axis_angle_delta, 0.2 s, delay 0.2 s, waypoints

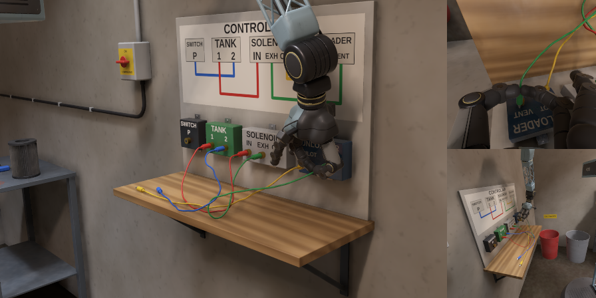R 549 -519 128, 35 9 -93, 40 89 23, 0, tips 0 -14 158, 30 102 172, 0 7 161, -30 102 172. Camera -527 -886 433, 85 48 -21, 48 -88 -3

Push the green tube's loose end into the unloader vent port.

position: 1.8 -0.6 -0.1; rotation: -0.60 -0.58 0.55 0.1; thumb: 0.0 0.3 -0.2; middle: 0.0 -0.5 -0.3; ring: 0.0 0.0 0.1
